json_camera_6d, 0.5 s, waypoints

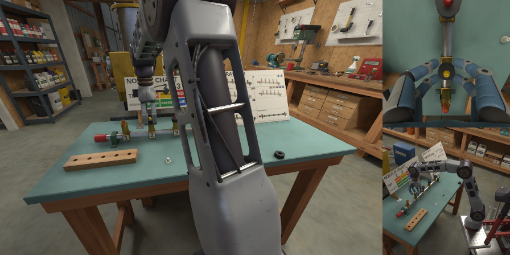R -178 -34 646, 0 89 45, 24 44 -86, 27, tips 18 -21 147, 18 21 147, -18 22 147, -18 -22 147. Base. Head -47 27. Camera 366, 0 -89 -46
{"arm": {"position": [-0.178, -0.034, 0.646], "rotation": [0.970, -0.107, 0.217, 0.242, 0.441, -0.864], "gripper": 0.027, "thumb": [0.018, -0.021, 0.147], "index": [0.018, 0.021, 0.147], "middle": [-0.018, 0.022, 0.147], "ring": [-0.018, -0.022, 0.147]}, "base": [0.000, 0.000, 0.000], "head": [-0.818, 0.480]}

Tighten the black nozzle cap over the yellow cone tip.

{"arm": {"position": [-0.178, -0.034, 0.646], "rotation": [0.980, -0.087, 0.179, 0.199, 0.445, -0.873], "gripper": 0.012, "thumb": [0.018, -0.013, 0.147], "index": [0.018, 0.014, 0.147], "middle": [-0.018, 0.014, 0.147], "ring": [-0.018, -0.014, 0.147]}, "base": [0.000, 0.000, 0.000], "head": [-0.817, 0.480]}
